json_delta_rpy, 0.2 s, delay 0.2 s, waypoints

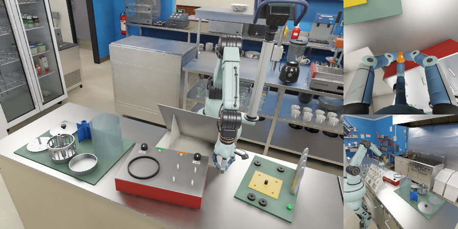R 471 155 118, 0 1 -100, 67 -74 0, 15, tips 0 -15 146, 13 8 146, -13 7 146. Base. Camera 1302 254 852, -80 -33 -50, -40 91 3

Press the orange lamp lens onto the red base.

{"arm": {"position": {"x": -9.4, "y": -102.5, "z": 20.0}, "rotation": {"roll": -0.4, "pitch": 0.2, "yaw": 0.0}, "grip": 0.01, "thumb": {"thumb_x": 0.0, "thumb_y": 10.0, "thumb_z": -5.0}, "index": {"index_x": -13.5, "index_y": -7.7, "index_z": -7.8}, "middle": {"middle_x": 13.4, "middle_y": -7.6, "middle_z": -7.7}}, "base": {"forward": -0.2, "left": 0.0, "turn_left": 0.0}}
